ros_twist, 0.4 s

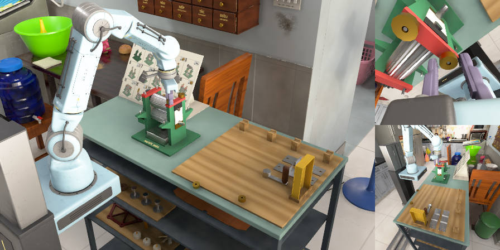R 467 -99 217, 0 0 -100, -56 -83 0, 32. Base. Camera -562 -1096 955, 64 57 -52, 65 -76 -3

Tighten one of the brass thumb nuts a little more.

twist: {linear: {x: -0.013, y: 0.002, z: -0.008}, angular: {x: 0.00, y: 0.00, z: 0.93}}
gripper: {position: 0.032}
cmd_vel: {linear: {x: 0.000, y: 0.000}, angular: {z: 0.000}}
